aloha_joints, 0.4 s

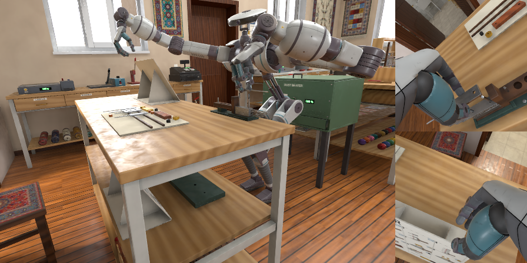R joints 141 40 -74 51 -86 108 -164, 853 -383 1149, -51 19 -84, 86 11 -50, 30, tips 21 33 153, 30 83 154, 6 83 154. L joints 3 78 50 127 63 -84 32, 573 548 944, -2 17 -98, -99 -16 -1, 8, tips 21 -39 153, 24 -78 154, 9 -56 79. Torso joints 280. Camera 1108 1272 1034, -39 -88 -29, -91 42 -4
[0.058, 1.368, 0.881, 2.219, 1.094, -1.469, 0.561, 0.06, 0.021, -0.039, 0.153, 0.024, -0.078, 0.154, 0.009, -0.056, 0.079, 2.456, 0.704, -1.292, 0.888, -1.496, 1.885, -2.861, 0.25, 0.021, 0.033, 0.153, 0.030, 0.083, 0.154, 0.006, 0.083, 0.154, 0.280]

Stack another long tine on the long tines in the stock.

[0.054, 1.378, 0.875, 2.210, 1.101, -1.469, 0.550, 0.00, 0.022, -0.052, 0.149, 0.025, -0.066, 0.151, 0.009, -0.055, 0.080, 2.456, 0.704, -1.292, 0.889, -1.496, 1.885, -2.861, 0.25, 0.021, 0.033, 0.153, 0.030, 0.083, 0.154, 0.006, 0.083, 0.154, 0.280]
